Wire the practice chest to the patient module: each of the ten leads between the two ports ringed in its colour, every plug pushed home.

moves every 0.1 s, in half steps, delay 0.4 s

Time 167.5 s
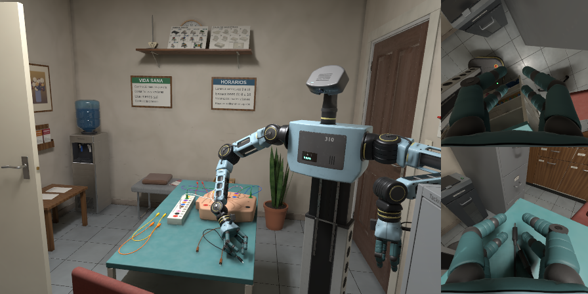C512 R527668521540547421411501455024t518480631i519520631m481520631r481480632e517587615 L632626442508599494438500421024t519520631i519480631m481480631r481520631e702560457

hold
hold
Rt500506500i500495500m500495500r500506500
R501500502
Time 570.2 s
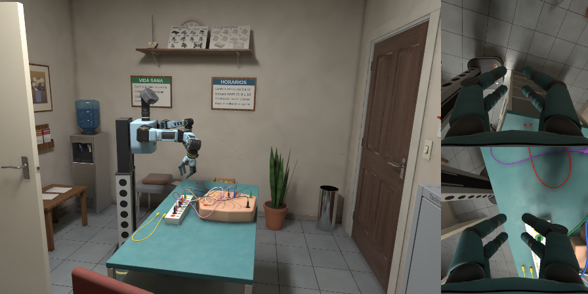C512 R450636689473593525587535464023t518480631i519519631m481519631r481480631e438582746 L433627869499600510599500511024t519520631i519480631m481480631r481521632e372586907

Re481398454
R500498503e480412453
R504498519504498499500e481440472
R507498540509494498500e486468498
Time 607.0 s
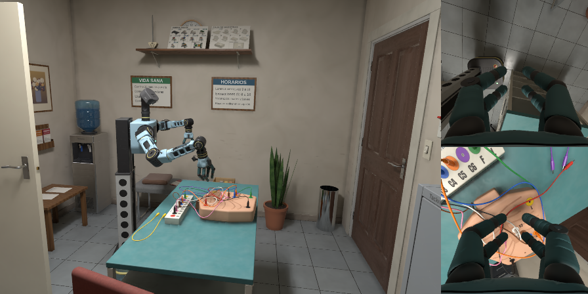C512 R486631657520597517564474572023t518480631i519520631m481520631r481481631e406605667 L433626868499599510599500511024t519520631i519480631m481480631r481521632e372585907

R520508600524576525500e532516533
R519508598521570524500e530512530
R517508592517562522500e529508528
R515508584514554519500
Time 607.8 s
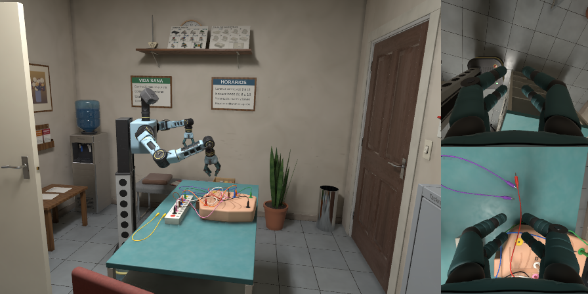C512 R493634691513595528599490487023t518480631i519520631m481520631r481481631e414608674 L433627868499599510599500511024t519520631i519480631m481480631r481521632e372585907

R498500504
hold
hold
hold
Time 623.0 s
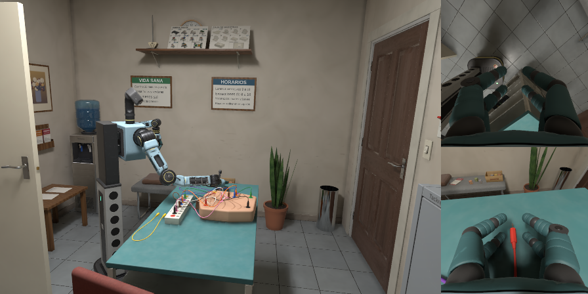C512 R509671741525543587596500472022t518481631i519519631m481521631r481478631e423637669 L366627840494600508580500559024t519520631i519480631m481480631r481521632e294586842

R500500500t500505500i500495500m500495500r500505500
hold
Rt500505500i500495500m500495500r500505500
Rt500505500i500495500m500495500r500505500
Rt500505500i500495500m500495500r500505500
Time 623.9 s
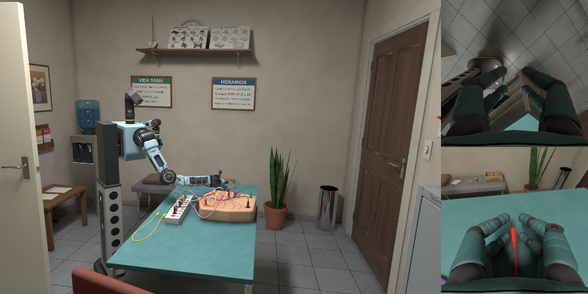C512 R509671741525543587596500472011t519486631i519514631m481514631r481486631e423637669 L366627840494600508580500559024t519520631i519480631m481480631r481521632e294586842

Rt500504498i500493497m500490496r500510496
Rt500514491i500478486m500473486r500527486
Rt500516489i500474482m500469482r500531483
Rt500510495i500484491m500479490r500521490
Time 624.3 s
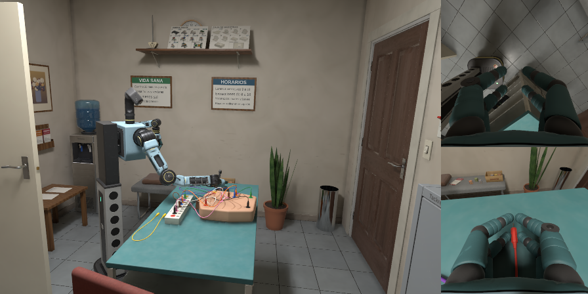C512 R509671741525543587596500472001t519491631i519509631m481512632r481487632e423637669 L366627840494600508580500559024t519520631i519480631m481480631r481521632e294586842

Rt500502499i500495497m500489496r500511496
Rt500498500i500500499m500494498r500506498
Ri500500499
Rt500491501i500512501m500489494r500510495
Rt500490501m500485492r500516492
hold
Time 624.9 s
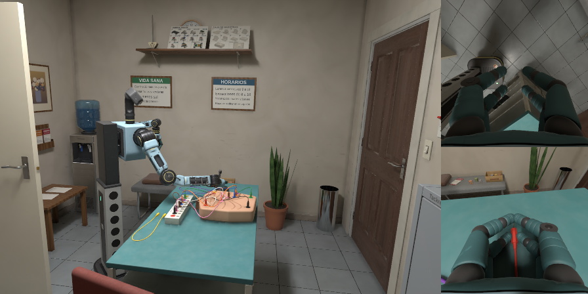C512 R509671741525543587596500472000t519494630i519506630m481511631r481488631e423637669 L366627840494600508580500559024t519520631i519480631m481480631r481521632e294585842

Rr500515493
Ri500501500
hold
Rt500501500
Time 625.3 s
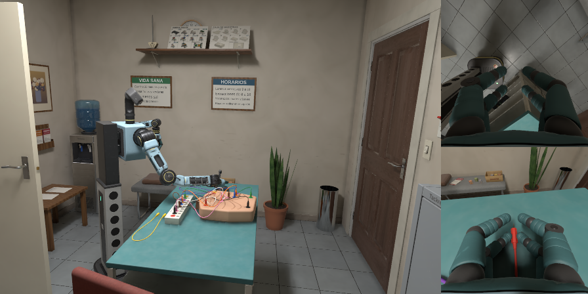C512 R509671741525543587596500472014t519485631i519515631m481511631r481488631e423637669 L366627840494600508580500559024t519520631i519480631m481480631r481521632e294586842

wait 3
R498484497
R496466495497498500500
R495436486495498494500
R488414477490496487500
R481390464486494481500
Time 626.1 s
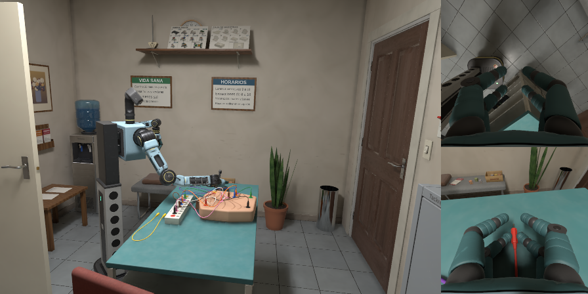C512 R509671741525543587596500472018t519483631i519517631m481511631r481489631e423637669 L366627840494600508580500559024t519520631i519480631m481480631r481521632e294585842

R477376452483490478500
R474368442481488474500
R471368434478488471500
R467374422476486471500
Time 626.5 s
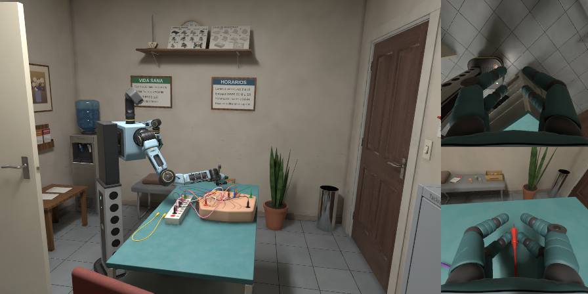C512 R508660739526546585596494474018t519484631i519517631m481511631r481489631e423636664 L366627840494600508580500559024t519520631i519480631m481480631r481521632e294585842

R463382410474484469500
R461394397472482469500
R461406387470482467500
R459418378469480468500
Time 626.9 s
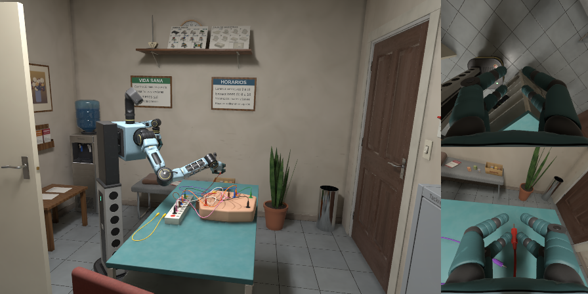C512 R504637728529552580595476481018t519484631i519517631m481511631r481489631e422630651 L366627840494600508580500559024t519520631i519480631m481480631r481521632e294585842

R457428372466478468500
R456436368464478469500
R455438366464476469500
R457440365463476470500
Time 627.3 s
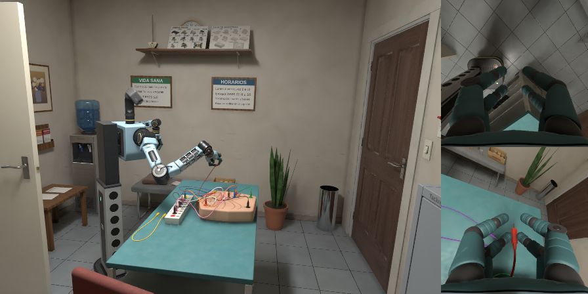C512 R498621712532559574591458494018t519484631i519517631m481511631r481489631e419623640 L366627840494600508580500559024t519520631i519480631m481480631r481521632e294586842

R456442363463474470500e480474470
R456448363461472471500e469456456
R454452362460472473500e454442445
R452460359461472474500e440436443
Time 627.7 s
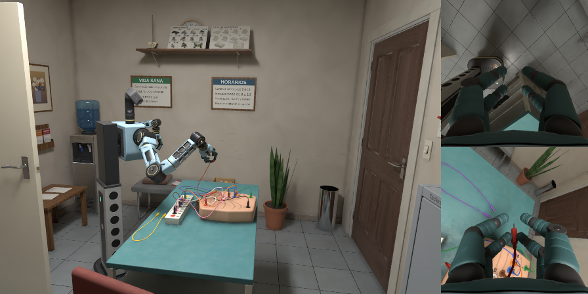C512 R489608686536567565578440519018t519484631i519517631m481511631r481489631e414620634 L366627840494600508580500559024t519520631i519480631m481480631r481521632e294586842

R450468360459470475500e438444454
R449480358460470477500e450464470
R448488357462470479500e452472479
R448496354461470481500e451474481
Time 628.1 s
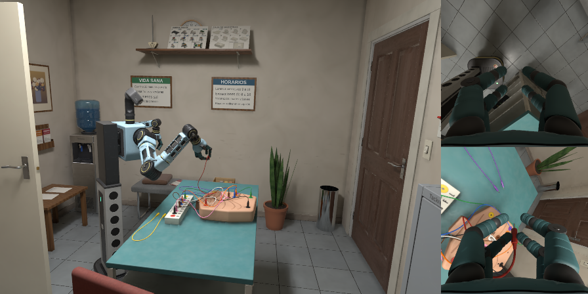C512 R482599662539575554562435545018t519484631i519517631m481511631r481489631e409614628 L366627840494600508580500559024t519520631i519480631m481480631r481521632e294586842

R448500354461470481500e456476485
R447504355461470484500e464480489
R444508357462472486500e467484492
R438526364463472487500e459492495
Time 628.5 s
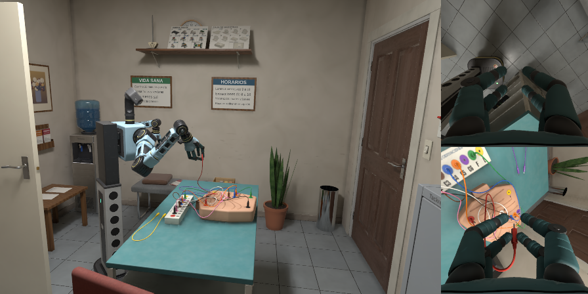C512 R474596640541580545545440567018t519484631i519517631m481511631r481489631e399607621 L366627840494600508580500559024t519520631i519480631m481480631r481521632e294586842

R432546379463472487500
R425578409464472489500
R423604443466472491500
R426624481467474492500
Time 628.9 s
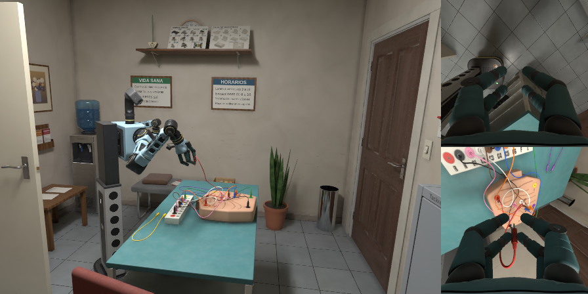C512 R464597611542585532523456587018t519484631i519517631m481511631r481489631e392603619 L366626840494600508580500559024t519520631i519480631m481480631r481521632e294586842

R432632509468474494500
R440636523469476496500
R448634527473478498500
R458628521479480498500
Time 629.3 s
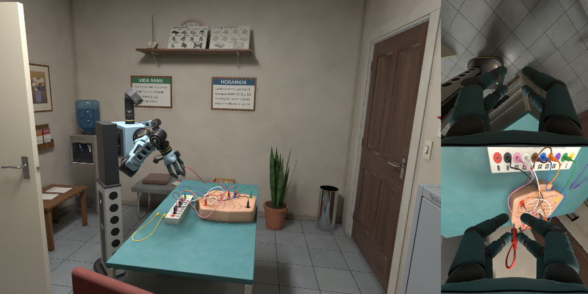C512 R452611596544587521504475597018t519484631i519517631m481511631r481489631e381607621 L366626839494599508580500559024t519520631i519480631m481480631r481521632e295586842

R471616514482482499500
R482598509487488500500
R490582503493494500500
R496560501
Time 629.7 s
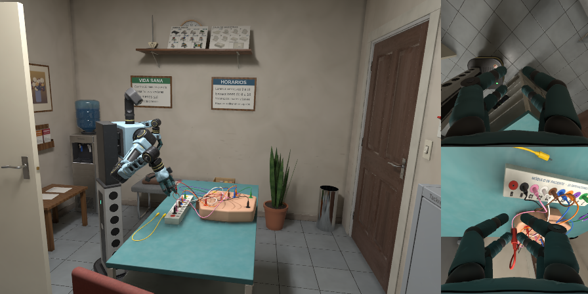C512 R442635599544589511489493599018t519484631i519517631m481511631r481489631e366621633 L366626840494599508580500559024t519520631i519480631m481480631r481521632e295586842

R498544501
hold
R500510500
hold
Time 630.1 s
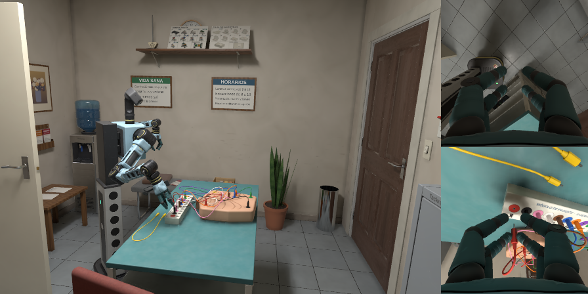C512 R438653601544590508482500598018t519484631i519517631m481511631r481489631e359627643 L366626840494600508580500559024t519520631i519480631m481480631r481521632e295586842

R499500498
hold
hold
hold
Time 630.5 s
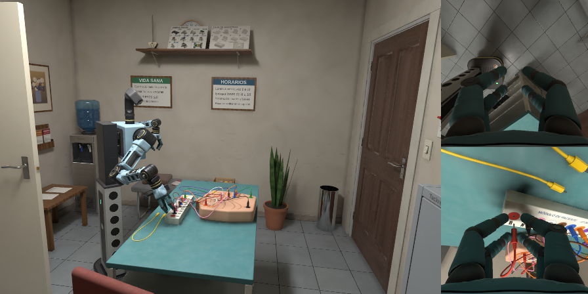C512 R438657601544590508482500598018t519484631i519517631m481511631r481489631e359628645 L366626840494600508580500559024t519520631i519480631m481480631r481521632e295586842

R500502500500500503500
R500506500500500507500
R502510499501500512500
R500512497502500513500
R499512498501500512500
R499512498
R500512500
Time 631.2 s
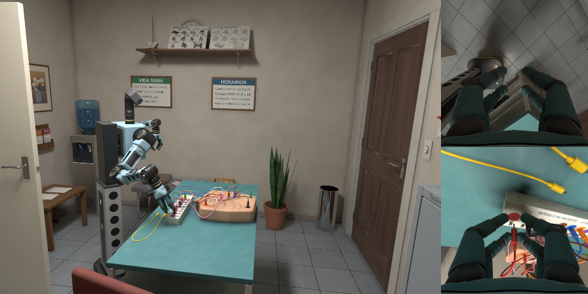C512 R438657601543590508482500598018t519484631i519517631m481511631r481489631e359628644 L366626840494600508580500559024t519520631i519480631m481480631r481521632e295586842

R500510500501500502500
R500508500
R500506500
R500506500
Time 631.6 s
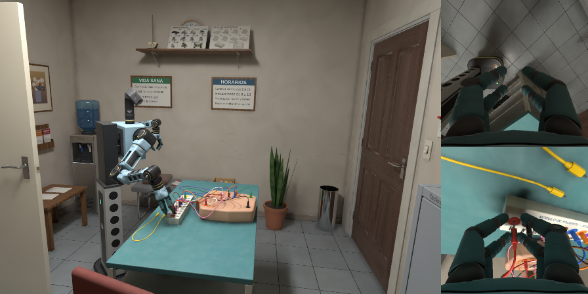C512 R438660601536593509482498598018t519484631i519517631m481511631r481489631e360627642 L366626840494600508580500559024t519520631i519480631m481480631r481521632e295586842

hold
hold
hold
hold
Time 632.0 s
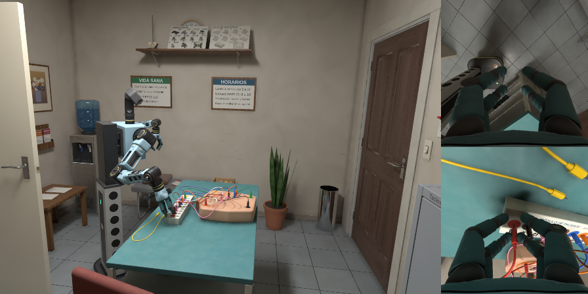C512 R438662601535593509482497598018t519484631i519517631m481511631r481489631e361627642 L366626840494600508580500559024t519520631i519480631m481480631r481521632e295586842

R500504500
R500508500
R500510500
R499512498
hold
